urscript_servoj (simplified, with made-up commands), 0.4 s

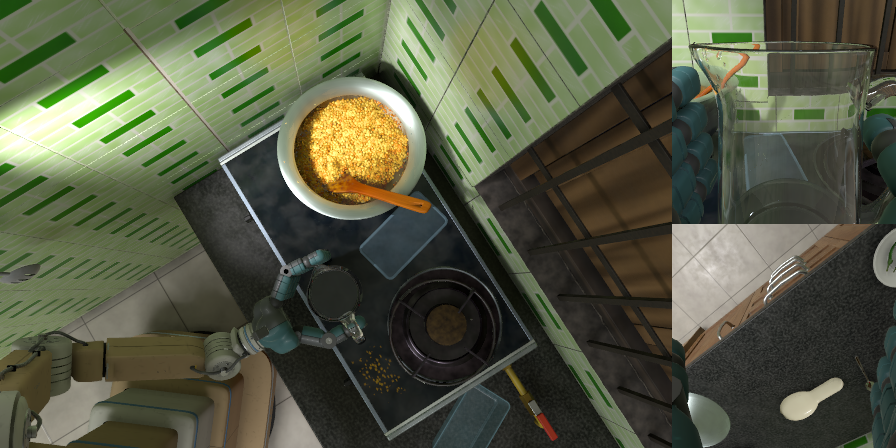R joints 56 16 60 18 -114 -81, 662 -242 270, 0 0 -100, 0 100 0, 156, tips 0 -96 181, 43 93 184, 14 93 184, -14 93 184, -43 93 184. L joints -21 5 90 -123 -40 -136, 430 465 141, 80 59 12, 59 -81 2, 124, tips 0 77 180, 43 -73 183, 14 -73 183, -14 -73 183, -43 -73 183. Torso joints 687. Camera 445 479 1369, -2 10 -100, 99 12 -1
right: servoj([0.9759, 0.2710, 1.0426, 0.3085, -1.9893, -1.4167])
right: rq_move(0)
right: set_thumb([0.000, -0.096, 0.181])
right: set_index([0.043, 0.093, 0.184])
right: set_middle([0.014, 0.093, 0.184])
right: set_ring([-0.014, 0.093, 0.184])
right: set_little([-0.043, 0.093, 0.184])
left: servoj([-0.3604, 0.0938, 1.5662, -2.1462, -0.6986, -2.3726])
left: rq_move(52)
left: set_thumb([0.000, 0.077, 0.180])
left: set_index([0.043, -0.073, 0.183])
left: set_middle([0.014, -0.073, 0.183])
left: set_ring([-0.014, -0.073, 0.183])
left: set_little([-0.043, -0.073, 0.183])
set_torso([0.687])

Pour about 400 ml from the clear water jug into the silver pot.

right: servoj([0.9753, 0.2711, 1.0442, 0.3088, -1.9900, -1.4164])
left: servoj([-0.4364, 0.0406, 1.6101, -2.2559, -0.6922, -2.3126])
left: rq_move(51)
left: set_little([-0.043, -0.074, 0.183])
